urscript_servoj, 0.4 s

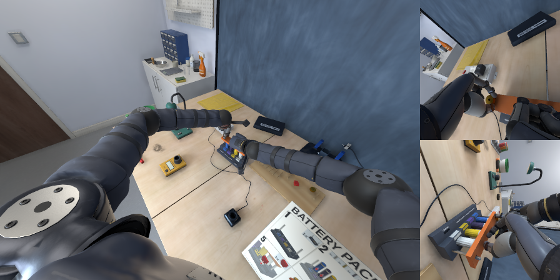R joints 79 -2 -115 63 30 -24 19, 646 145 114, 67 -7 -74, 12 99 1, 1, tips 15 36 124, 16 60 125, 6 44 74, -10 40 66, -21 39 59. L joints 74 35 -93 72 45 -58 71, 687 240 117, 0 0 -100, -96 -29 0, 1, tips 8 -33 125, 26 -55 125, 7 -45 70, -10 -42 62, -22 -40 56. Torso joints 714. Base. Head 29 46. Camera 118 37 687, 61 33 -71, 48 -88 0
servoj([1.3830, -0.0407, -2.0078, 1.1023, 0.5217, -0.4188, 0.3278]) # right
rq_move(252) # right
set_thumb([0.015, 0.036, 0.124]) # right
set_index([0.016, 0.060, 0.125]) # right
set_middle([0.006, 0.044, 0.074]) # right
set_ring([-0.010, 0.040, 0.066]) # right
set_little([-0.021, 0.039, 0.059]) # right
servoj([1.2921, 0.6103, -1.6201, 1.2627, 0.7882, -1.0056, 1.2387]) # left
rq_move(251) # left
set_thumb([0.008, -0.033, 0.125]) # left
set_index([0.026, -0.055, 0.125]) # left
set_middle([0.007, -0.045, 0.070]) # left
set_ring([-0.010, -0.042, 0.062]) # left
set_little([-0.022, -0.040, 0.056]) # left
set_torso([0.714])
set_base([0.000, 0.000, 0.0000])
set_head([0.4982, 0.7978])

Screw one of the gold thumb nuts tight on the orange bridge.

servoj([1.3774, -0.0494, -2.0219, 1.0839, 0.5412, -0.4074, 0.3198]) # right
rq_move(251) # right
set_thumb([0.017, 0.035, 0.125]) # right
set_index([0.017, 0.059, 0.125]) # right
set_middle([0.006, 0.044, 0.075]) # right
set_little([-0.021, 0.039, 0.060]) # right
servoj([1.2910, 0.6079, -1.6204, 1.2487, 0.7904, -0.9998, 1.2300]) # left
rq_move(239) # left
set_thumb([-0.001, -0.031, 0.124]) # left
set_index([0.030, -0.062, 0.125]) # left
set_middle([0.007, -0.045, 0.069]) # left
set_little([-0.021, -0.041, 0.055]) # left
set_base([0.000, 0.000, 0.0002])
